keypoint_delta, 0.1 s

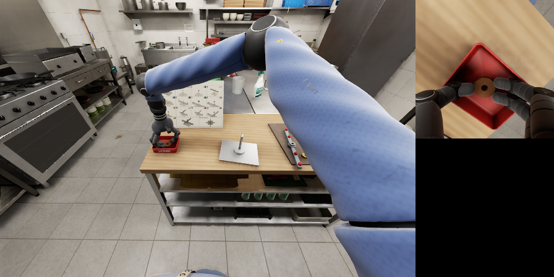R -232 546 584, 0 100 -1, -81 0 -59, 33, tips 0 -30 159, 15 26 160, -15 26 160. Base. Camera 1409, 0 65 76, 100 0 0

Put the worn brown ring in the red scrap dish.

R500498500504501503497500497t500498500i500502500m500502500 B500500500
